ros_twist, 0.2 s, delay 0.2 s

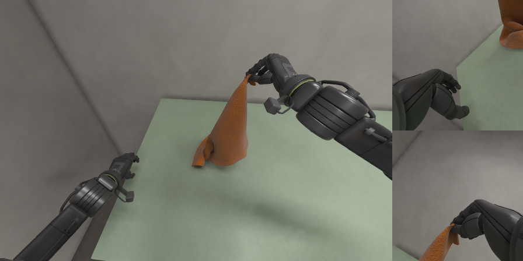R 530 -97 1193, 67 46 -58, 65 0 76, 0, tips 13 36 105, 19 43 106, 4 42 106, -11 38 102, -23 40 92. L 416 270 863, 41 0 -91, -91 0 -41, 38, tips 12 -14 104, 18 -65 105, 3 -65 105, -10 -65 102, -23 -67 92. Base. Head 6 46. Camera 133 8 1383, 69 7 -72, 10 -100 0

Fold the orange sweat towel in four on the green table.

right_twist: {linear: {x: -0.037, y: -0.002, z: 0.091}, angular: {x: -0.04, y: -0.16, z: -0.03}}
right_gripper: {position: 0.000}
right_thumb: {thumb_x: 0.000, thumb_y: 0.000, thumb_z: 0.000}
right_index: {index_x: 0.000, index_y: 0.000, index_z: 0.000}
right_middle: {middle_x: 0.000, middle_y: 0.000, middle_z: 0.000}
right_ring: {ring_x: 0.000, ring_y: 0.000, ring_z: 0.000}
right_little: {little_x: 0.000, little_y: 0.000, little_z: 0.000}
left_twist: {linear: {x: 0.000, y: 0.000, z: 0.000}, angular: {x: 0.00, y: 0.00, z: 0.00}}
left_gripper: {position: 0.038}
left_thumb: {thumb_x: 0.000, thumb_y: 0.000, thumb_z: 0.000}
left_index: {index_x: 0.000, index_y: 0.000, index_z: 0.000}
left_middle: {middle_x: 0.000, middle_y: 0.000, middle_z: 0.000}
left_ring: {ring_x: 0.000, ring_y: 0.000, ring_z: 0.000}
left_little: {little_x: 0.000, little_y: 0.000, little_z: 0.000}
cmd_vel: {linear: {x: 0.000, y: 0.000}, angular: {z: 0.00}}
head: {pan: 0.00, tilt: 0.00}
